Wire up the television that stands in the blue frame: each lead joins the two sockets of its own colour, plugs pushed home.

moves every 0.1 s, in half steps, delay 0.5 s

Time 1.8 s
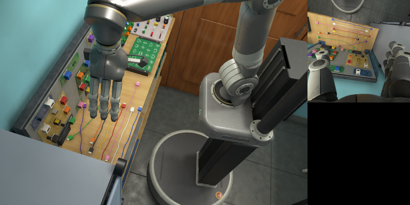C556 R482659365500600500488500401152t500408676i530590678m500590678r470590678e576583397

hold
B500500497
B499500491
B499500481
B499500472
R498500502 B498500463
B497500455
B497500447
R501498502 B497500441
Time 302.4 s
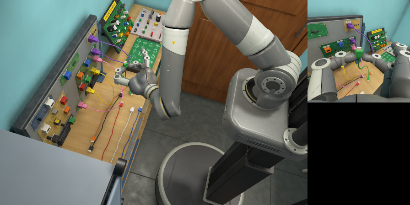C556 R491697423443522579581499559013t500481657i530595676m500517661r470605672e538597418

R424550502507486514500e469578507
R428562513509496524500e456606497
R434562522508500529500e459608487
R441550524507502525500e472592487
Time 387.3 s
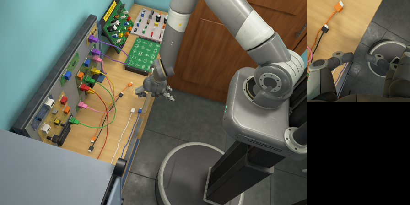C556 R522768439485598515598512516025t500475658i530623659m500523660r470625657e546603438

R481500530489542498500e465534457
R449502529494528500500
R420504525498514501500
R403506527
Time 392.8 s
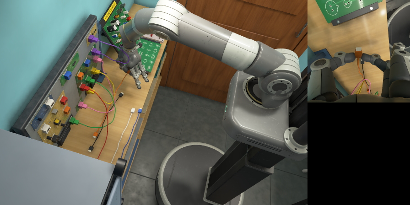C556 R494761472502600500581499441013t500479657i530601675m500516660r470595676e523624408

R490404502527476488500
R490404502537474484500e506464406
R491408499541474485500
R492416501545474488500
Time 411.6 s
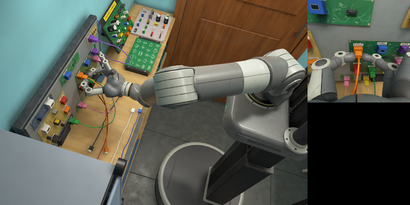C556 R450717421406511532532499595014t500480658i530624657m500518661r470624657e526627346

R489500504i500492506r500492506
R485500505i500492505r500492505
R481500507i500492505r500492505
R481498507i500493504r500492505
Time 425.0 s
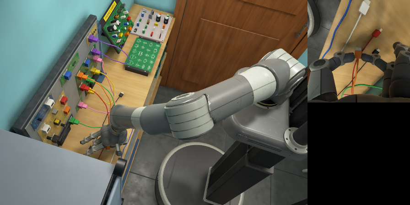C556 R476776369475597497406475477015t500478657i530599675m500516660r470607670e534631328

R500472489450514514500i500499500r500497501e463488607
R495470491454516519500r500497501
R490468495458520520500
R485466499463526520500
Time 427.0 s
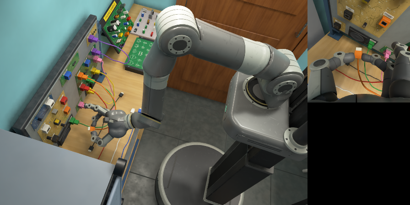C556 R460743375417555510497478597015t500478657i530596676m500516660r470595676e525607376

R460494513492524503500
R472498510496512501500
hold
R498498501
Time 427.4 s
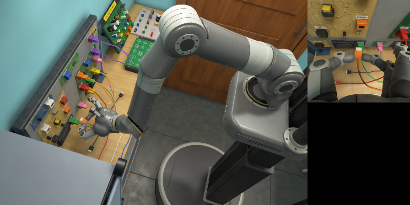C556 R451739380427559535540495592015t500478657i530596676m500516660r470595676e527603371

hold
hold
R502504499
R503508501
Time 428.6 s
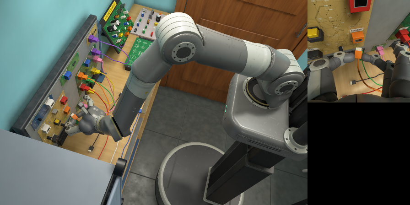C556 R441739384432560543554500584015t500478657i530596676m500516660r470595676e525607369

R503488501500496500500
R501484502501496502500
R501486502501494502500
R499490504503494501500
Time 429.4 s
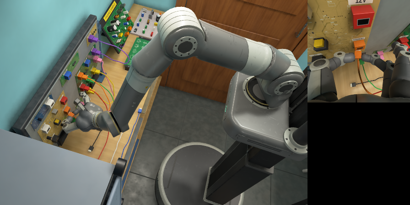C556 R439735384430559540550500586014t500478657i530596676m500515660r470595676e526605371

R501502502517496536500
R503502501517496534500
R508502497512496521500t500506498m500493497
R514504497
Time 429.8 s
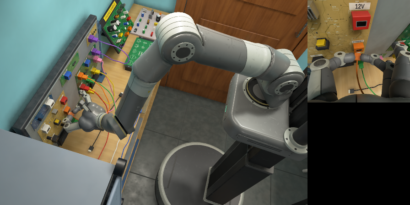C556 R438734385422546542547500588011t500479657i530596676m500513659r470595676e525608370

R511504500
hold
hold
hold
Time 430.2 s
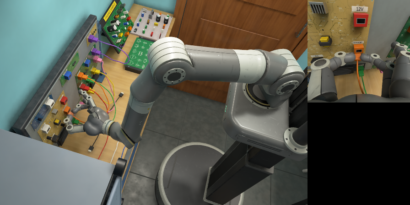C556 R439733385412521542543500590010t500480658i530594676m500514660r470594676e522621363

R508496499500496500500t500507496i500503499m500489494r500503499
R513492500500492500500t500514492i500506497m500479487r500506497
R510484503500486500500t500521487i500505498m500469478r500505498
R506480504500484500500t500522485i500501500m500468476r500501500
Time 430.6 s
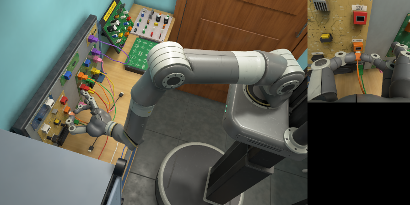C556 R440734385411519542543499590010t500480658i530595676m500514660r470594676e522624361

R504488505500490500500t500523484i500498501m500467476r500498501
Ri500496502r500496502
Rt500524483m500468477
Ri500498501r500498501
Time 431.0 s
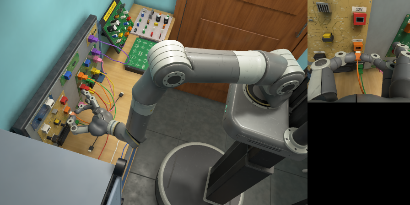C556 R442733385410519538539499592010t500480658i530598675m500514660r470598674e522623362

hold
hold
R517498494500498500500
R536498487499494496500
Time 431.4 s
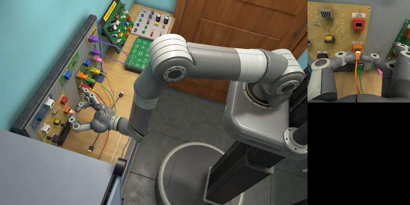C556 R442730385407519533533500594009t500480659i530597675m500513659r470597675e522620364

R545494477498486490500
R546490468501478485500
R539490462505468479500t500524482i500499500m500469479r500499500
R528492460506458475500
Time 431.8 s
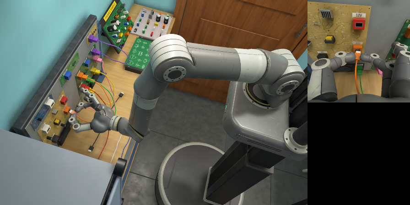C556 R443730385407519532533499594009t500480660i530596676m500513659r470596676e522620364

R519498465508454476500
R515506471509454478500
R514514476511454479500
R514520480514452480500
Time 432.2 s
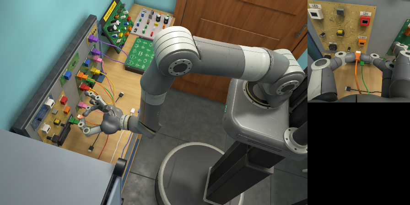C556 R452729379406528520520497598009t500480660i530596676m500513659r470595676e524613364

R516528486514452480500e502494512
R517532489515452482500e498500507
R518536491517450481500e495508504
R519540495521450482500e494512500
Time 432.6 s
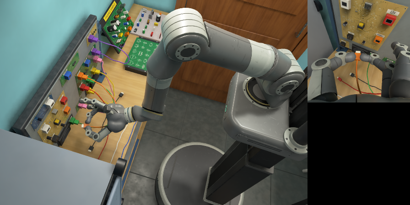C556 R457730370410543491485490598009t500480660i530595676m500513660r470594676e528603367

R523546498524448483500e492520490
R523550500526446484500e491528482
R524554502527446486500e489538474
R524556502527446488500e490542466
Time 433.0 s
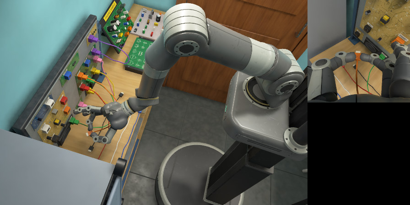C556 R461737366425557466449483584009t500481659i530595676m500513661r470594676e528601370

R525560504531446491500e491546458
R525562506531448493500e493552451
R524564506531448497500e495558451
R520568508528448500500e497564452
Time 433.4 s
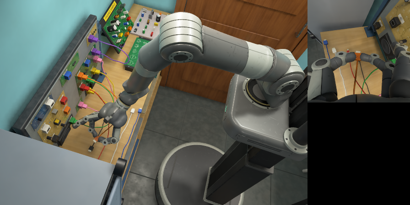C556 R466746365447571454421479558009t500481659i530595676m500513661r470594676e526606368

R512568509524456502500
R505566507518466504500
R501556504512478504500
R501544502507490502500
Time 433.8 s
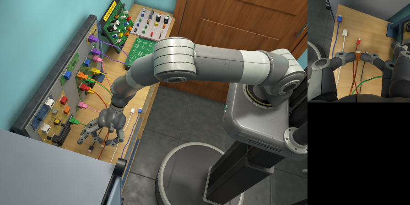C556 R473762367475586456403477510009t500481659i530595676m500513661r470594676e524616359

R500524500
R500506500
hold
hold
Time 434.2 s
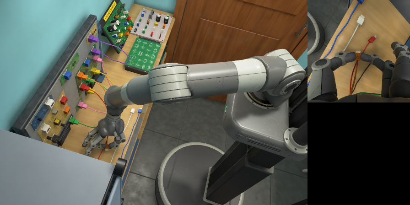C556 R475777368486592464406476475009t500481659i530595676m500513661r470594676e523631352

Rt500515490m500478487
Rt500503498m500496498
Rt500499500m500501500
Rt500497500m500502499
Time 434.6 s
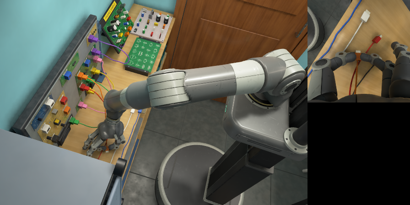C556 R475781368486593465407476473009t500481659i530595676m500514661r470594676e523636351

Rt500495500m500504499
Rt500493500i500505498m500507500r500506498
Rt500491500i500517491m500511500r500515492
Rt500494499i500520489m500509499r500517491
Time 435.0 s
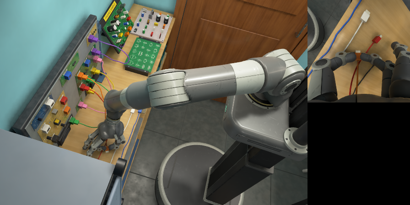C556 R475781368486593465407476473009t500481659i530595676m500514662r470594676e523636351

Rt500497499i500519488m500505499r500516490
Ri500515489r500515490
Ri500510492r500512490
hold
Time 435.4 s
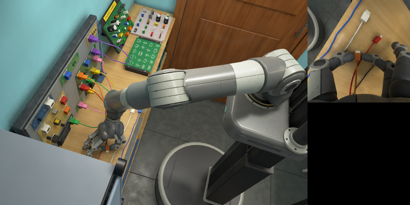C556 R475781368486593465407476473019t500476659i530597675m500519661r470598675e523636351

R500498500503500501500i500503497r500503497
R502492499511502507500r500505496
R504486501519506510500r500505496
R506482500526510512500r500505496e536480423
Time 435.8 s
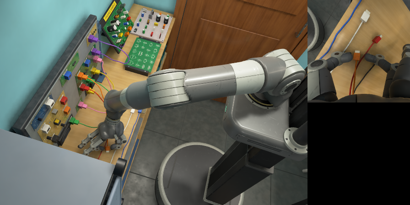C556 R475781368486593465407476473030t500472658i530620661m500525660r470618662e523636351

R506480500531512514500
R508480499533512514500
R508482499530512512500
R504482501526512512500
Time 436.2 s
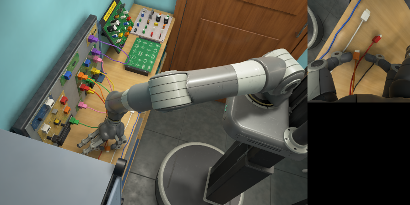C556 R475780369483594471407475473030t500472658i530624657m500525660r470622660e524635348

R504488499518508508500
R502494499510504505500
hold
hold
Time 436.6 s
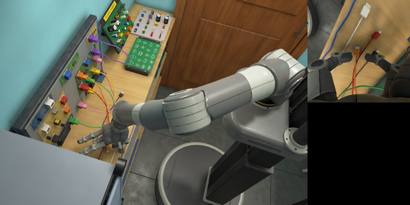C556 R477776369472596494408471475030t500472658i530624657m500525660r470625657e533631331

hold
hold
hold
R501502497
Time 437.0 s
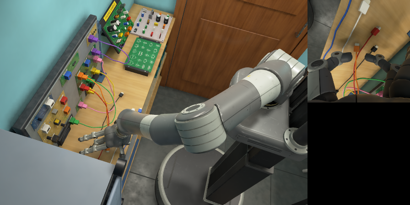C556 R477774369467594506408469476030t500472658i530624657m500525660r470625657e540630320

hold
R500500500
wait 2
R498510505497502497500
R496520508496504495500
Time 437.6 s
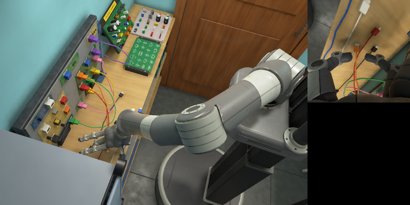C556 R477774369467594506408469476030t500472658i530624657m500525660r470625657e541631320

R493528511495506493500e476516528
R495532508493506494500
R494530507
R492524503497502499500
R496518501
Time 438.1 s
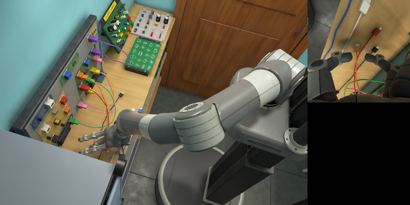C556 R477775370468595505407470478030t500472658i530624657m500525660r470625657e540631321

R496514499
R498508501
hold
Rt500500501
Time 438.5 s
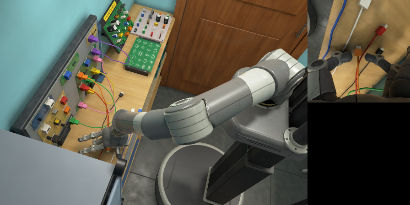C556 R475781371471596503406472482030t500472658i530624657m500525660r470625657e535635327

hold
Rt500504501m500495499
Rt500505501
Rm500495500
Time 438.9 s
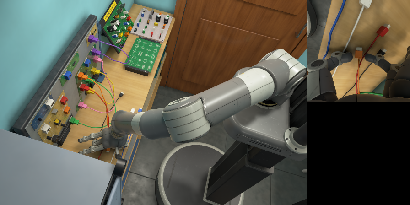C556 R475784371473596503405474483030t500472657i530624657m500525660r470625657e533637329

Rm500495500
Rt500503500m500495500
Rt500503500m500495500
Rt500504500m500495500
Rt500501500m500498499r500499500
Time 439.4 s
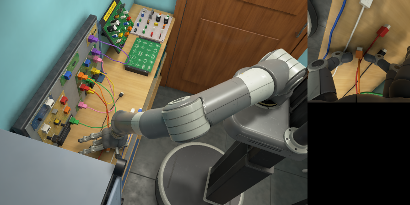C556 R475784371473596503405474483025t500474657i530624657m500522660r470625657e533636329

Rt500503499i500496504m500494497r500496503
Rt500505498i500493506m500491495r500493506
Ri500493506r500492506
R497494499i500492506r500492506
